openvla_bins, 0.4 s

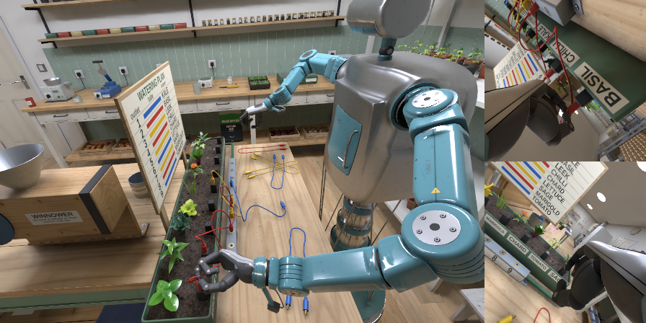R 29 -166 1140, -30 81 51, -95 -23 -19, 12, tips 17 28 106, 18 66 108, 6 44 74. L -107 273 525, -89 31 -34, 45 47 -76, 0, tips 17 -39 106, 19 -55 108, 7 -44 67. Base. Camera 652, -7 -84 -54

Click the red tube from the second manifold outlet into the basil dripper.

128 128 128 128 128 128 33 128 128 128 128 128 128 128 128 128 128 128 128 128 128 128 18 127 135 130 127 122 130 127 128 129 128 128 128
